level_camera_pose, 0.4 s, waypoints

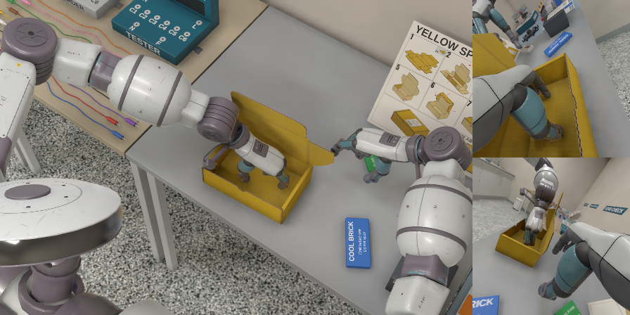R 278 1351 851, -31 94 14, -78 -34 52, 53, tips 22 8 153, 21 108 154, 9 54 92. L 69 1460 870, 2 100 7, -97 0 23, 47, tips 21 -11 153, 22 -104 154, 9 -54 93. Base. Camera 1483, 0 84 54, 100 0 0
R569838463469594514422466552053t500500500i500500500m500500500 L517865467502600507403500523047t500500500i500500500m500500500 B500500500

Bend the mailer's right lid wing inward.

R565839457468594512420466550053m500500499 L517871468501600507403499523051t502500500i501491501
